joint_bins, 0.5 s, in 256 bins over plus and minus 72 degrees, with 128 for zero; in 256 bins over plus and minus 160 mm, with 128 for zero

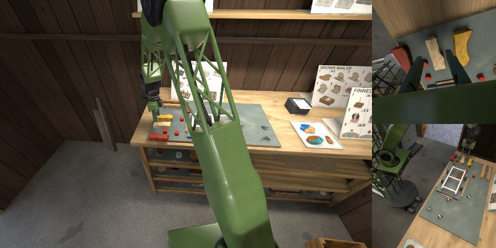R joints -19 35 109 0 36 123, 760 246 934, 0 -1 -100, 97 -23 0, 52. Torso joints 606. Base. Camera 22 182 1534, 73 -11 -67, -15 -99 0

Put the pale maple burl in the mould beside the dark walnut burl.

128 130 129 128 125 128 127 128 128 128 128
